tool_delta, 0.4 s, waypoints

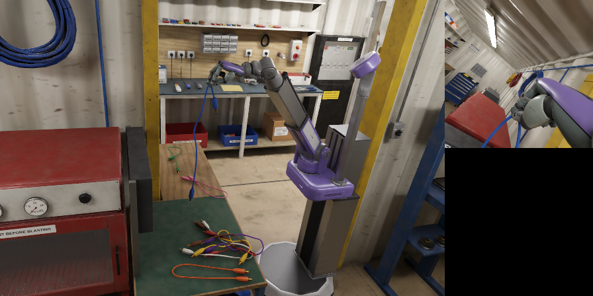R -16 354 1256, -71 69 -14, -68 -72 -13, 0, tips 15 42 123, 23 46 118, 6 53 126, -8 29 64, -17 31 56. Base. Camera 1157, 3 45 89, 100 -8 0

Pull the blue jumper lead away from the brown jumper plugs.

R500500500500500500501t506538477i496488493m497475485r500500499l500500501
